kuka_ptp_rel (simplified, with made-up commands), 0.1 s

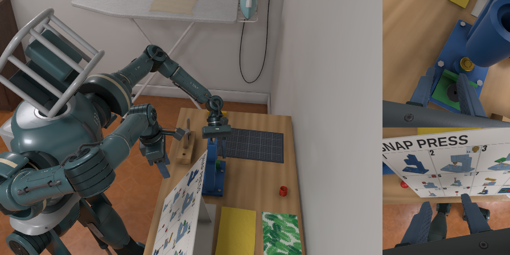R joints 123 4 -97 110 -76 70 -100, 325 91 306, 23 15 -96, 42 -91 -4, 45. L joints 45 91 -79 88 -35 48 -98, 374 460 68, 33 -57 -76, -87 -50 0, 34. Torso joints 387. Base. Camera 743 -738 1173, -30 73 -61, 92 38 1

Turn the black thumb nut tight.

R: PTP_REL {A1 -0.02, A2 -0.05, A3 -0.01, A4 -0.08, A5 0.01, A6 0.01, A7 -0.03}
L: PTP_REL {A1 -0.28, A2 0.37, A3 -0.26, A4 -0.95, A5 1.17, A6 0.82, A7 -1.58}
L: GRIP(34.1)
